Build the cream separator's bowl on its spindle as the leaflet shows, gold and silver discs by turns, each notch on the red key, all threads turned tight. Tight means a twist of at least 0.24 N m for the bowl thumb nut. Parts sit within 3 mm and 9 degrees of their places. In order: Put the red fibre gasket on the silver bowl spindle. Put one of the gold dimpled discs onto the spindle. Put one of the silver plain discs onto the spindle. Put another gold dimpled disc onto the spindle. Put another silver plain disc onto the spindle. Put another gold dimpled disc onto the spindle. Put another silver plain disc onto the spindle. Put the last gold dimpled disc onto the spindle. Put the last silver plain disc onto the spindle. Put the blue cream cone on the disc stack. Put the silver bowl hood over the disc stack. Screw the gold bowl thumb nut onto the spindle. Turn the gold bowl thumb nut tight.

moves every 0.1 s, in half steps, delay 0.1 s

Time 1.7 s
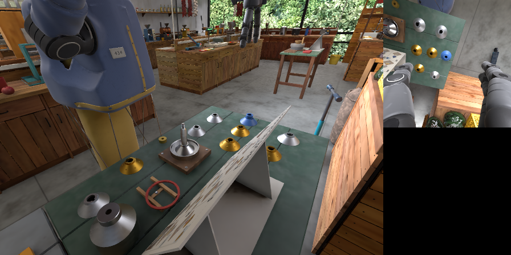C531 R563519452500600500545500589152t500408677i515590678m485590678e478415380

R499498504
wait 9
B497504494
B489515480
B480527464
B475533455
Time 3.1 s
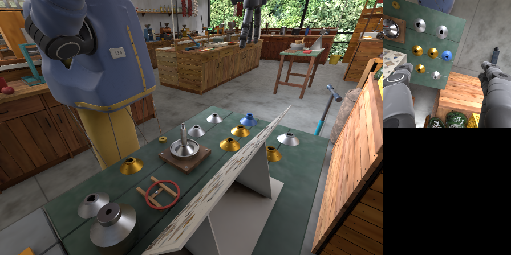C531 R561519449500600500548500588152t500408677i515590678m485590678e475415382

B476533455
B481525465
B489513481
hold
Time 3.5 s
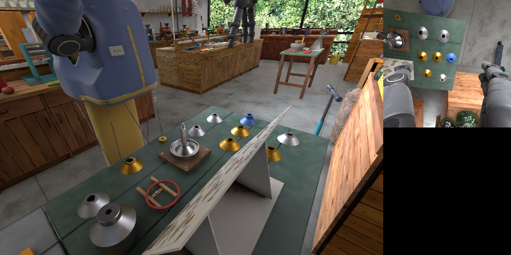C531 R553518448501600499558500581152t500408677i515590678m485590678e459415388

hold
hold
hold
R496494509
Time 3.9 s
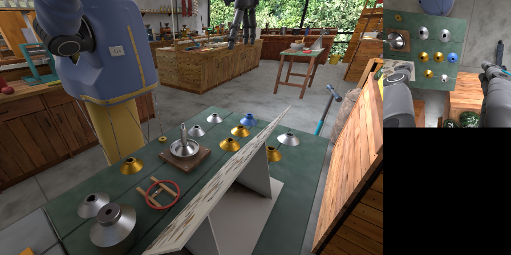C531 R553519445500600500559500581152t500408677i515590678m485590678e458416389

hold
hold
hold
hold
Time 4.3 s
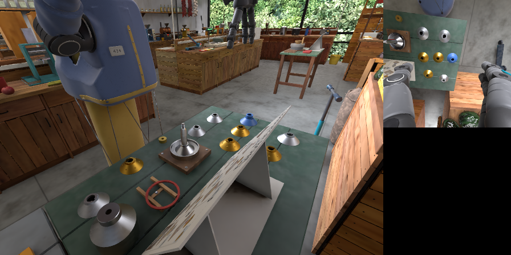C531 R553519446500600500559500581152t500408677i515590678m485590678e458415389

R492504494t500502500i500498500m500498500
R483512480t500511500i500489500m500489500
R469524458t500512500i500488500m500488500
R458536439t500511499i500489499m500489499
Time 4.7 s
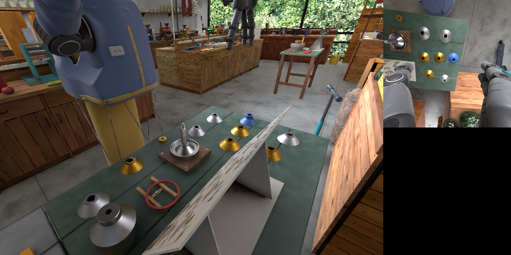C531 R551520443501600500559500581152t500411677i515587679m485587679e457416386

R450544426t500508499i500490499m500490499e463520428
R448546422t500506500i500496500m500496500e458518429
R447544424500498500500t500506500i500495500m500495500e458522429
R447544424t500501501e456524431
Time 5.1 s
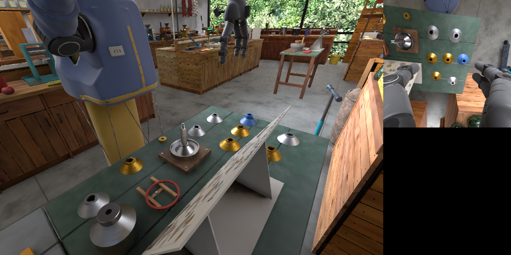C531 R541530427501600500559499581126t500425677i515573678m485573678e448420370

R447546424t500507502i500488501m500488501e457528434
R445546423499500502500t500501500i500497500m500497500e455528437
R446546421499498502500t500502499e452528440
R448544422t500509500i500494500m500494500e451528442
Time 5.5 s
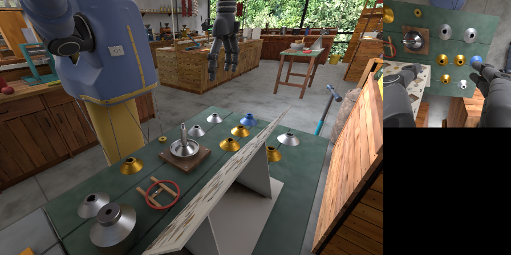C531 R529541409501600500558499581113t500430678i515566679m485566679e437425355

R447546424t500500499i500502500m500502500e450530443
R448546425e450530446
R447546424e448532449
R448544422499498502500e447532451
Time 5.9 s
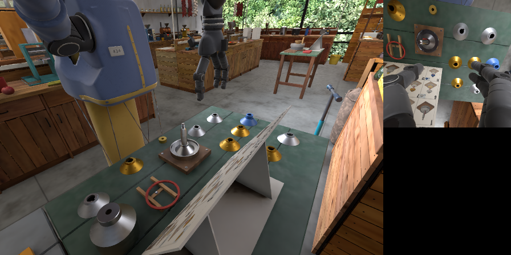C531 R517552391501600500558499582112t500432677i515566679m485566679e425431342

R446544421e445534453
R447544424e443532456
R447546424e442534457
R447546424e444536459
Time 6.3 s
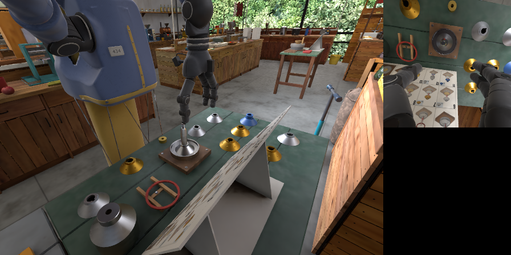C531 R506562373500600501557499582116t500430676i515568678m485568678e412438332

R448544422497498500500e442536460
R448546422e437556454
R445546423e435574450
R447546424e436562458
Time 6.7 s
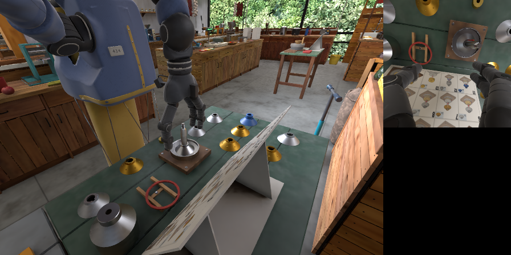C531 R494573355500600500556500583116t500430676i515568678m485568678e398447323

R448550425e442546470
R452556433500498500500
R462558447e458564472
R474558461e470568473
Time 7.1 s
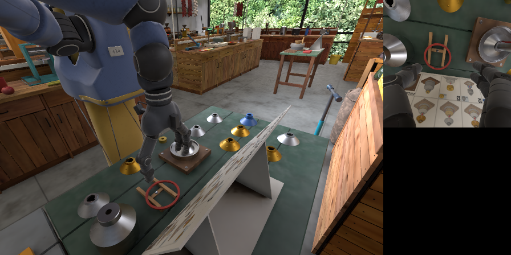C531 R483585338500600501555499583116t500430676i515568678m485568678e385459315

R487546481497500500500e492548484
R495528496e500524493
R499510504
hold
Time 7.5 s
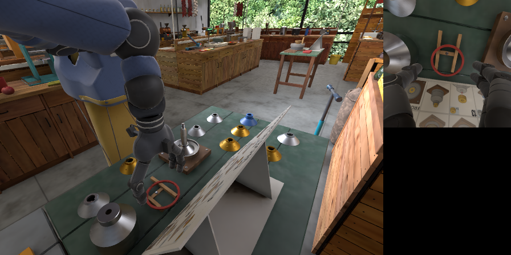C531 R479596332500600501555500583116t500430676i515568678m485568678e381469311

hold
hold
hold
hold
hold
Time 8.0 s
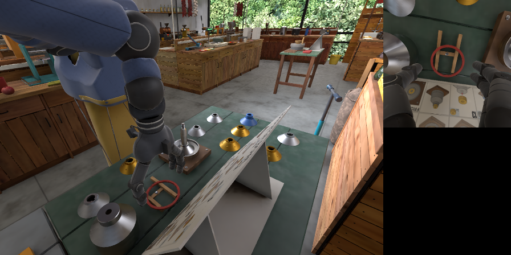C531 R479596332500600500555500583116t500430676i515568678m485568678e381469311

R501494506
hold
hold
hold
R499506504
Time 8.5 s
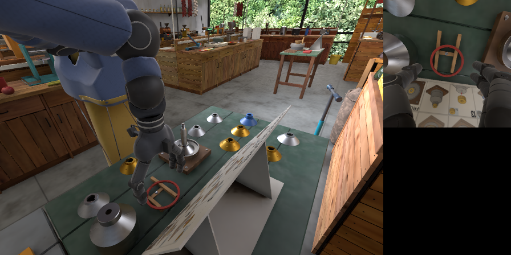C531 R479596333500600500555500583116t500430676i515568678m485568678e382469311

R499516504
R498532503
R498542503
R498540503
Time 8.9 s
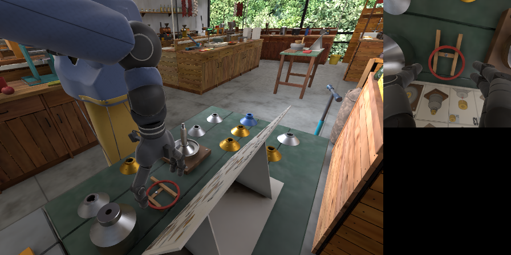C531 R479601333500600500555500583116t500430676i515568678m485568678e383471311

R499530504e503532492
R499520504e499536492
R499510502e493532492
R499504502
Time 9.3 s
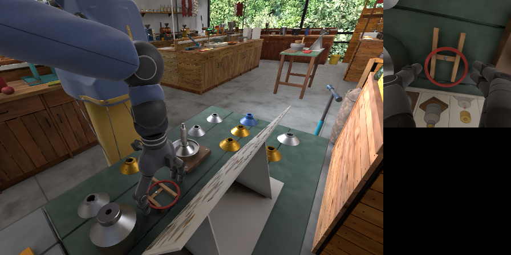C531 R479608333500600500555500583116t500430676i515568678m485568678e384477309

hold
hold
Rt500510500i500493500m500493500
Rt500513500i500489500m500489500
Ri500489500m500489500
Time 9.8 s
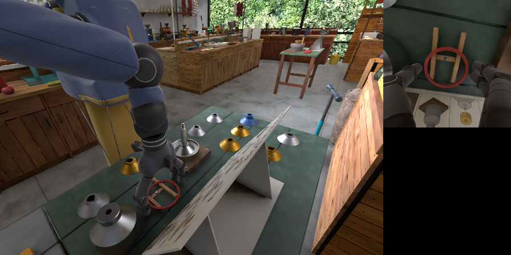C531 R479609333500600500555500583114t500431676i515568678m485568678e383479309

Rt500507500i500496500m500496500
Rt500494500i500500499m500501500
Rt500498501i500497500m500498500
Rt500502501i500494500m500494500
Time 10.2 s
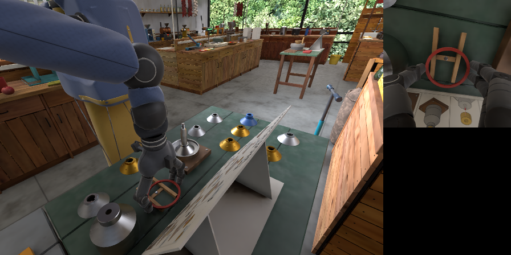C531 R479609333500600500555500583099t500439676i515561678m485560678e383479309

Rt500510500i500489500m500489499
Rt500510500m500490500
Rt500511500i500490500m500491500
Rt500512500
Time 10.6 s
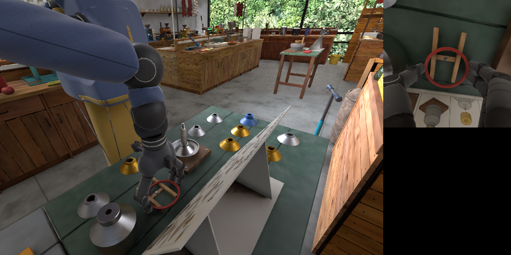C531 R479609333500600500555500583097t500438677i515557678m485556678e383479309

hold
hold
R499490502
R499478502
R500456503
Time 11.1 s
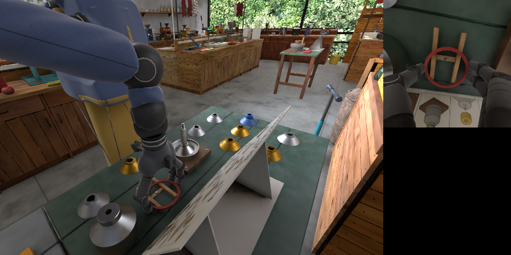C531 R479608333500600500555500583096t500438677i515557678m485556678e383479309

R502434504
R506416509e490462507
R511406518e499454512
R527410535e519456514
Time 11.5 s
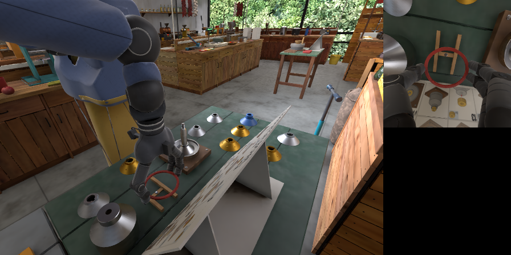C531 R479595333501600500555500583096t500438677i515557678m485556678e380473310

R542424551e543462516
R553442566e559466518
R553456576e566474518
R545460585e560454527
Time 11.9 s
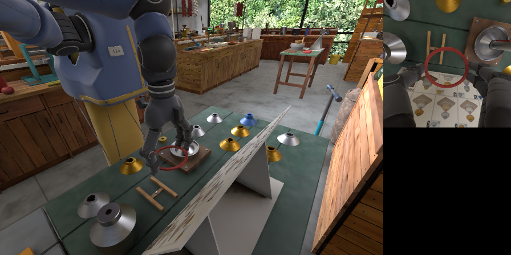C531 R488579344500600500555500583096t500438677i515557678m485556678e388463314

R533460591e554440535
R516458593e540452530
R506462594e530472520
R499478589e529486514
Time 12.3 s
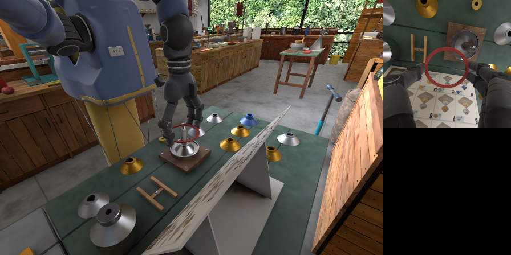C531 R495570363500600499555501583096t500438677i515557678m485556678e401452321

R495498578e530498510
R495528554e527516500
R498554530e526536492
R498574516e523550485
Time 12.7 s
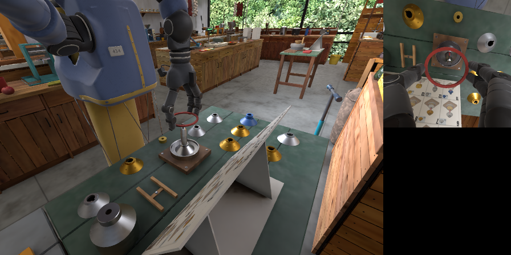C531 R494571379500600499555501583096t500438677i515557678m485556678e409450324

R498580506e521552485
R498566503e515546486
R498546503e508536489
R498530503e503522492
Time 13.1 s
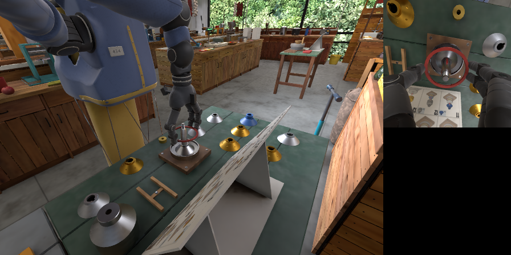C531 R494587380499600500555500583096t500438677i515557678m485556678e415460322

R498522503
R500508503
hold
hold
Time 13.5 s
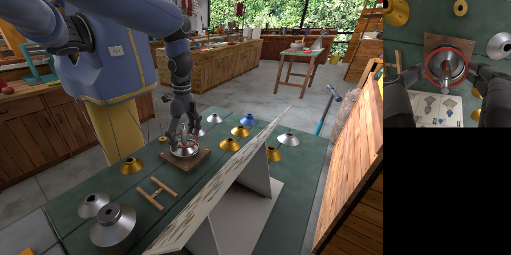C531 R494593380500600500555500583096t500438677i515557678m485556678e416463321

hold
R499500502
R499502502
R499504502
R500506503
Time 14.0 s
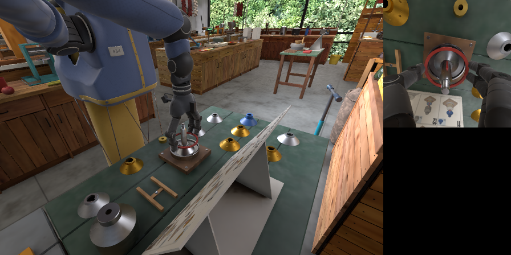C531 R494593380500600500555500583096t500438677i515557678m485556678e416463321

R499508504
R499508504
R499508502
R499508502
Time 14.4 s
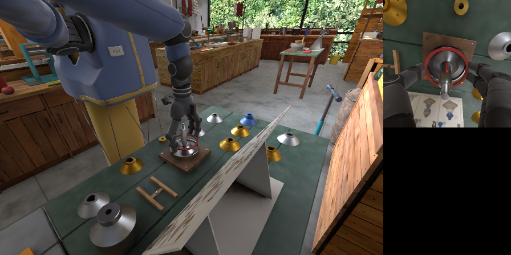C531 R494595380500600500555500583096t500438677i515557678m485556678e417465321

R500506503
R500506503
R500508503
R499508502
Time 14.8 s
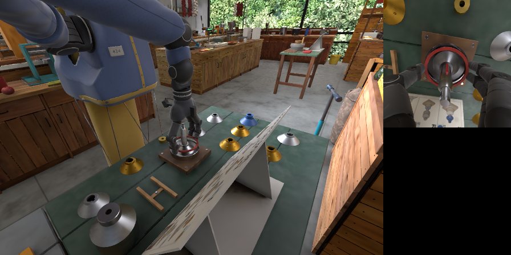C531 R494597380500600500555500583096t500438677i515557678m485556678e417466321

R498504503t500506500i500495500m500496500
Rt500499500i500499500m500499500
R500498503t500498500i500502500m500502500
Rt500497500i500503500m500503500
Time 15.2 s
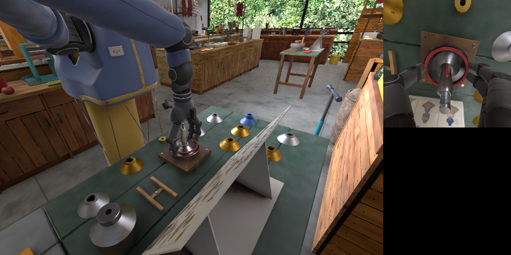C531 R494599380500600500555500583098t500436677i515557678m485556678e417467320

Rt500497500i500504500m500504500
Rt500495500i500507500m500507500
Rt500498500
Ri500504500
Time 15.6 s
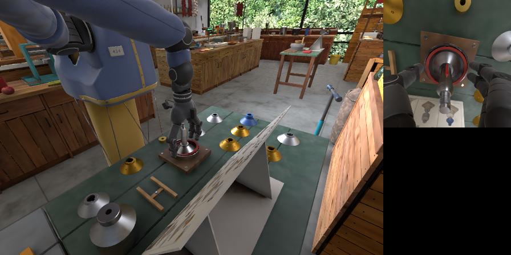C531 R494599380500600500555500583107t500432677i515562678m485562678e418467321

Rt500501500
Rt500501500
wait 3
R498496503500480500500t500492500i500508500m500509500
R498496503500458500500e497492500
R499494502500444500500
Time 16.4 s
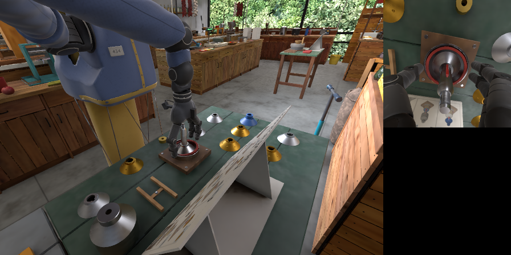C531 R494599380500600500550500587111t500432677i515566678m485566678e417467321

R499494502500438500500
R498494503500436500500e498488503
R498494503500434500500
R499492504500434500500
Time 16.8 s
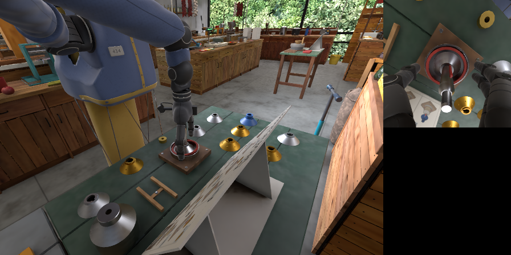C531 R494598380500600500506500600124t500426677i515572678m485573678e418464322

R498494503500434500500e497492500
R498498503500436500500
R498500503500436500500e499492502
R499502502501440498500
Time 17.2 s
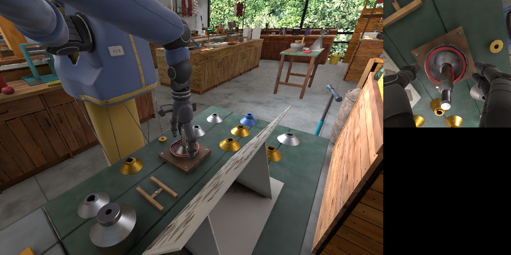C531 R493598381500600500456500590125t500426677i515572678m485573678e418462323

R500500503500450500500
R499500502500472500500e502494504
R500498503500492500500
hold
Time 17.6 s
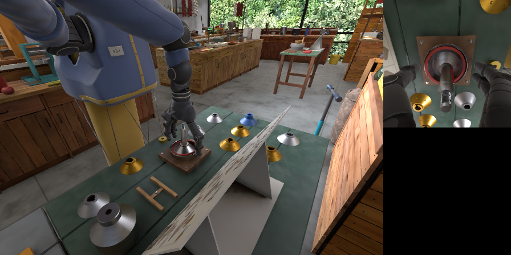C531 R493598380500600500427500568125t500426677i515572678m485573678e419460324

R500498503500500500500
hold
Rt500506500i500496500m500496500
Rt500514500i500488500m500488500
Rt500513500
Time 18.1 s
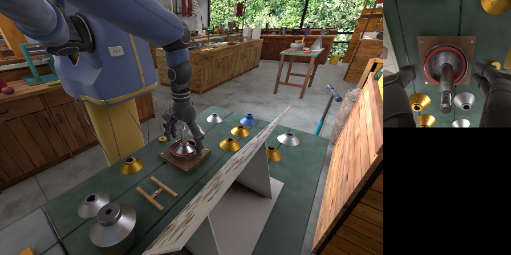C531 R493599380500600500427500568123t500426677i515572678m485572678e419459324

Ri500489500m500488500
Ri500495500m500495500
Rt500502500i500496500m500496500
Rt500495500
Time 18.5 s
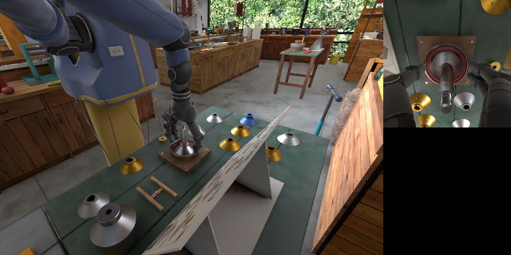C531 R493599381500600500427500568098t500439677i515559678m485559678e419459324

Rt500500501i500494500m500494500
Rt500499500i500499500m500499500
Rt500505500i500498500m500498500
Rt500506499i500498500m500498500
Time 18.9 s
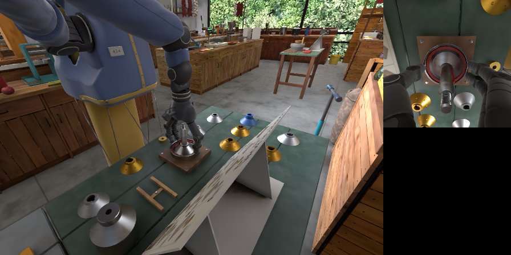C531 R493599381500600500427500568095t500438677i515555678m485555678e419459324

Rt500503500i500501500m500501500
Rt500497500i500506500m500506500
Rt500492500i500510500m500510500
Ri500509500
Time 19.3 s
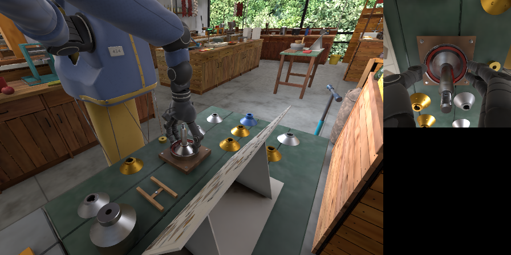C531 R493599381500600500427500568093t500441677i515556678m485556678e419459324

hold
Rt500498500
hold
hold
hold
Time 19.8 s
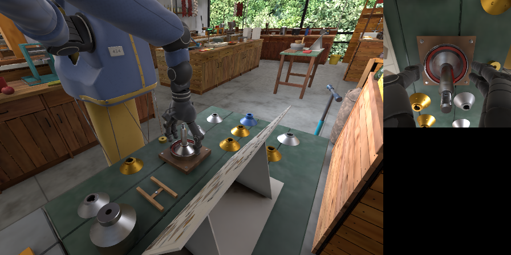C531 R493599381500600500427500568108t500434677i515565678m485565678e419459324

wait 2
R498484503
R499468502
R500442503
R500420503500498500500t500505500i500496500m500496500
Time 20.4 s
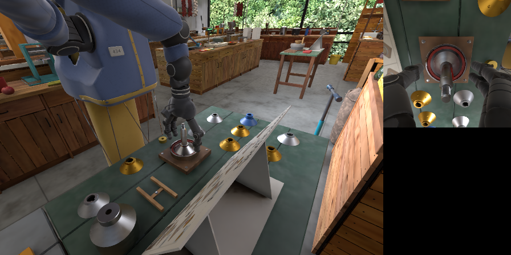C531 R493594380500600500427500568108t500434677i515565678m485565678e417458324

R500406503500496500500t500513500i500488500m500488500e467448511
R502404504500496500500e469446515
R506414505499496502500i500488500m500488500e477454515
R515432506t500504500i500488496m500488496e491466516
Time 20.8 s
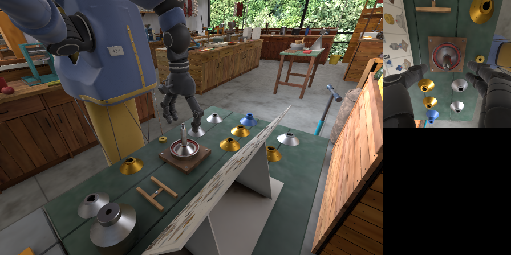C531 R494574381501600500425501566087t500445677i515555678m485554678e410446326

R539456514499498502500i500488492m500488492e523480519
R563484522500496500500t500504499i500488487m500488487e555496523
R581510528500494500500t500510492i500488485m500488485e579508528
R590524529500496500500t500512488i500490489m500490489e588516532
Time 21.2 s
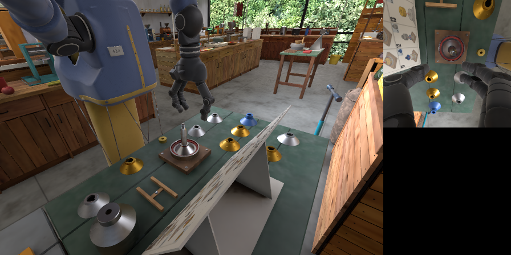C531 R504567384500600500423500564068t500449676i515539668m485539668e415441331

R591530532500496500500t500512485i500496494m500496494
R589532531498496499500t500512488i500497499m500497499
R588534529500496497500t500505498i500500499m500500499
R585540530500496497500t500496504i500498500m500499500
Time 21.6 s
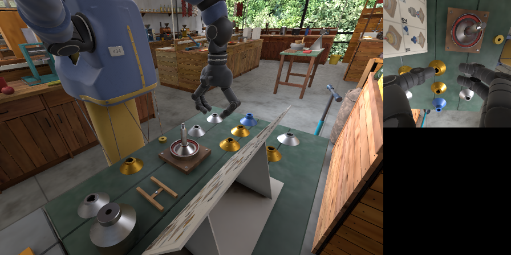C531 R524574390499600500421499561044t500465660i515532660m485532660e435445340

R576556526500494497500t500498499i500499500m500499500e575540533
R562570520t500503496
R539572514500498497500t500501496m500500501
R517564507500498497500t500502498i500498500m500498500
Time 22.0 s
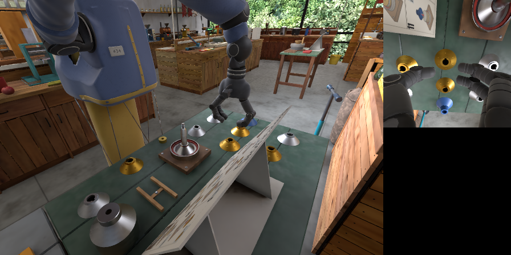C531 R540587395499600500419499559043t500465660i515531660m485531660e452453347

R505546504t500501499i500499500m500499500
R499528504t500500499
R499510504t500502498i500498499m500498499
Rt500502500i500501500m500501500
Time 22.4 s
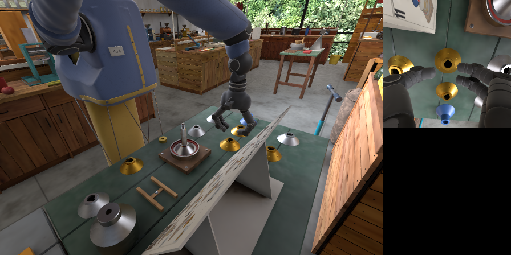C531 R541597395500600500419499558042t500466659i515530660m485530660e457461347

R499498502m500501500
hold
hold
hold
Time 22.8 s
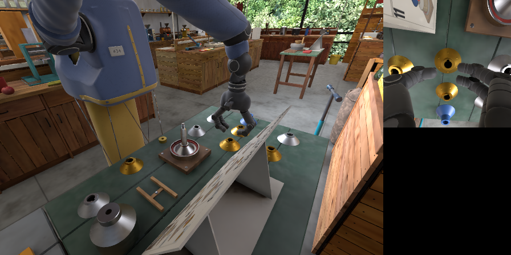C531 R541597395500600500419500558040t500468659i515530660m485530660e457461347

hold
R498498503
hold
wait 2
R500512503500498500500
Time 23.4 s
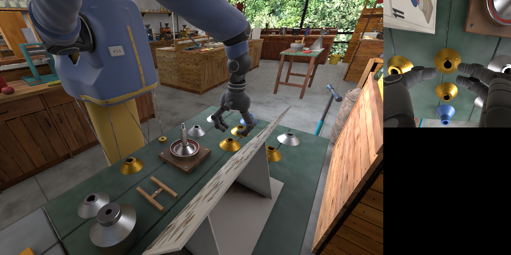C531 R541597395500600500419500558040t500468659i515530660m485530660e457461347

R500526503500496500500
R500538503498496499500e515522503
R500542503498496499500
R499532504
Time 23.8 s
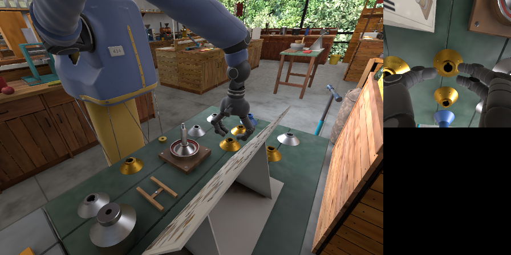C531 R541604395500600500417500556040t500468659i515530660m485530660e459464347

R499518502
R499506502
hold
hold
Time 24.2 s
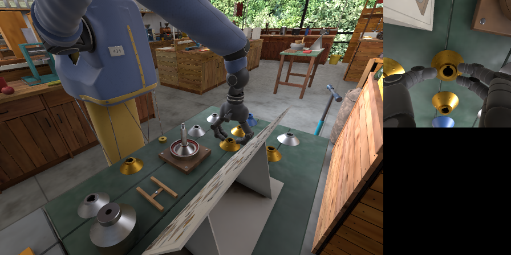C531 R541608395500600500417500555040t500468659i515530660m485530660e460467347

Rt500505500i500496500m500496500
Rt500512500i500488500m500488500
Rt500512500
Rt500510500i500490500m500490500
Rt500498498i500502499m500500498
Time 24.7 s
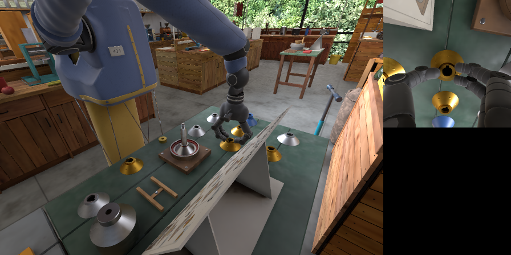C531 R541608395500600500417500556027t500475659i515523660m485525661e460467347

Rt500498498i500501498m500501498
Rt500501497i500497497m500497497
Rt500504499i500496499m500496499
Rt500505499i500495499m500495499
